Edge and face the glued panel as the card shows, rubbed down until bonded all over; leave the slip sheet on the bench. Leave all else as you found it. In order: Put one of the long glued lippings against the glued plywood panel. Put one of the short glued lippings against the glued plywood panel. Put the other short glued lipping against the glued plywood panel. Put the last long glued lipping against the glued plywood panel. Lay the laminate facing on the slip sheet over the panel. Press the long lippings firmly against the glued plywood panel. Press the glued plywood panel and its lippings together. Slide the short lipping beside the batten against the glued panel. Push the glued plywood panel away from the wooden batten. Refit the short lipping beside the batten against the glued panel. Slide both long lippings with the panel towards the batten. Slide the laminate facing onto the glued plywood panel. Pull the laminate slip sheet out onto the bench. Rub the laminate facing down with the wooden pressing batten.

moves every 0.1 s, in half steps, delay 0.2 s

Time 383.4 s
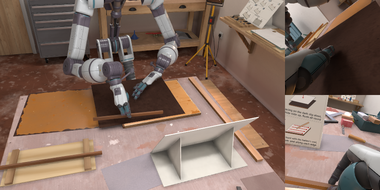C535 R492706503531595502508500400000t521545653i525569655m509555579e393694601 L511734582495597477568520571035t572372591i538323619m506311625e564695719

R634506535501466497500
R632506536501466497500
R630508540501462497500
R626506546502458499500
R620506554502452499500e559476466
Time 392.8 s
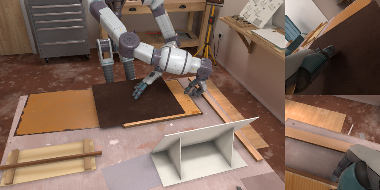C535 R578720573439577519579558518008t521539653i523581655m509554592e482640571 L512733582497598478568518571036t572372591i538322619m506310625e564695718

R487506493i501490498
Ri501489498 Li500508508
Ri501488498
Ri502487498
Ri502486497
Ri502486497
R499500498500500500500t500499500
R496502497i501487496
R491506496499500503500i501488496
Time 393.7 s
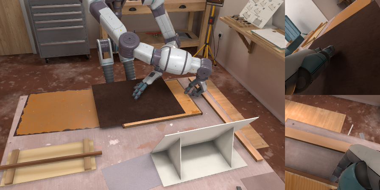C535 R579720573440577520580558518007t521539653i523579656m509554592e482640571 L512733582497598478568518571035t572372591i537323619m506310625e564695718

R494500494t500499500 Li501507508
R500490496 Lm501506506
R503472496i501490497
R503454496m500500501
R496448484496506493500i499502500e468472461 Lm500506506
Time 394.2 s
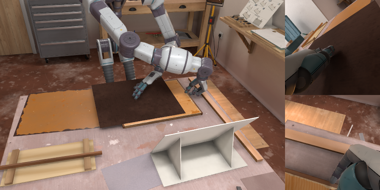C535 R579715573439577519579558518003t521538653i525569652m509554592e483639571 L512733582497598478568518571035t572372591i538323620m506310626e564695718

R488452468492514481500i498509502e426480438
R470462448488526468500i498509503e380516432
R458472434484534457500i499506502e345546440 Li501507507
R451476422482540449500 Lm500506507
R450478420481542447500e328558471 Lm500507507
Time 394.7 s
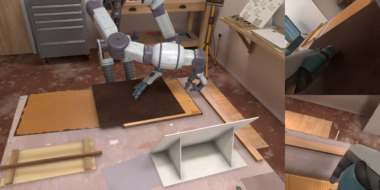C535 R575706563461590520592540499008t521538653i523578655m509554593e459640557 L512733582497598478568518571035t572372591i538323620m506311625e564695718

R449480421481542447500e336562494 Lm501506507
R445486423481540447500
R434486422483540455500
R417492424488538465500 Li500506506
R400496424494538476500
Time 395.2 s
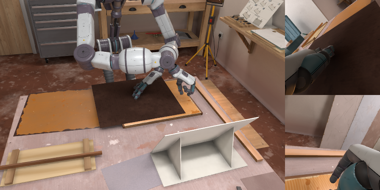C535 R563700542513599508591492460008t521538653i523578655m509554593e417654555 L512733582497598478568518571035t572372591i538323620m507310626e564695718

R388500426499536485500e385520527
R383500424500536491500e392508526
R380498423500536491500e398504530 Lm500506507
R380500428502534490500e403504531
R380500428502534492500e409500533
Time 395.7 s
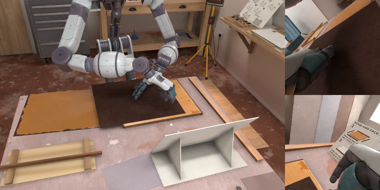C535 R534698521529596499570478432008t521538653i523578655m509554593e386659563 L512733582497598478568518571035t572372591i538323620m506310626e564695718

R381500425501536493500e418498533
R384496426501536493500e422492532 Lm500506506
R382502427502536492500e428492534
R382498427502534492500e432490534 Lm501507506
R382500427502532492500e436484529
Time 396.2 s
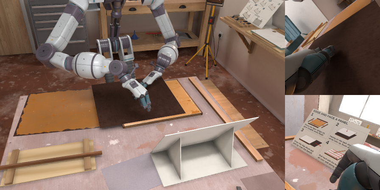C535 R502696501536593490542475413008t521538653i523578655m509554593e363658571 L512733582497598478568518571035t572372591i537323619m506310625e564695718

R382500427503528494500e440476523
R384504426506520494500e442464515 Li501506507m501508508
R384508426509514495500e444454510
R382506423510508497500e448446505
R380508423512506496500e454444499 Lm501508509
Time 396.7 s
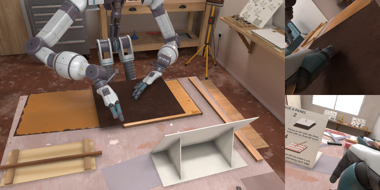C535 R467697479539591488519479404008t521538653i523578655m509554593e347649577 L512733582497598479568518571035t572372591i538323620m506311625e564695718

R383508424512506496500e462446497
R384508426512506496500e470452495
R383504424511506494500e478456493 Lm501508509
R381510425512506493500
R380506423511506494500 Lm501507508
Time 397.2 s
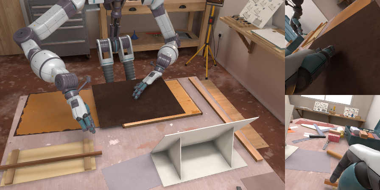C535 R435699459543590496514489402008t521538653i523578655m509554593e337635576 L512733582497598478568518571035t572372591i538323620m506311626e564695718

R384510426512506496500
R390512430512506496500 Li500505506
R400514431510504497500
R426522442508504498500
R459530456 Li501504505
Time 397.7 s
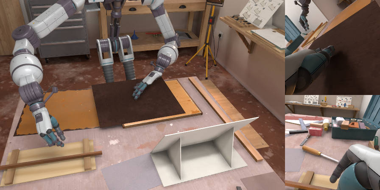C535 R406701439547588503509499400008t521538653i523578655m509554593e342634571 L512733582497598478568518571035t572372591i537323620m506310626e564695718

R484532470
R497524481 Li501505505
R502514492 Lm500507508
R503508496
Li501505504
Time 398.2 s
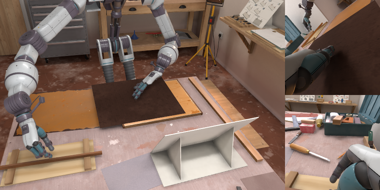C535 R402707434547588504509500400008t521538653i523578655m509554593e350638567 L512733582497598478568518571035t572372591i538322619m506310625e564695718

Li500506505
R500502500502500499500
hold
R499504498 Li501504505
R496508497 Lm501507507
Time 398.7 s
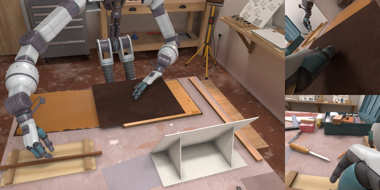C535 R402707434547588504508500400008t521538653i523578655m509554593e350638567 L512733582497598478568518571035t572372591i537323619m506310625e564695718

R490512498
R481520499 Li500506507m501507508
R477526499 Lm501508508
R480530497
R487528498 Lm501508508
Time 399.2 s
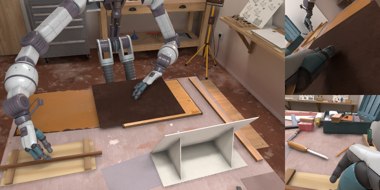C535 R398712433547588504508500400008t521538653i523578655m509554593e352640567 L512733582497598478568518571035t572372591i537323619m506310626e564695718

R495530498
R497528499
R500520500 Li501505506
R500514500e502498499
R502508499
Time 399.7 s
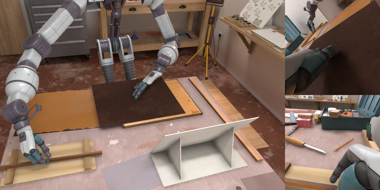C535 R397718433547588504508500400008t521538653i523578655m509554593e355643566 L512733582497598478568518571035t572372591i538323620m506310625e564695718

Lm501507509
R501502497
hold
Rt500503500i500497500 Li500505505m501511511
Rt500506500i501494500 Lm501512512
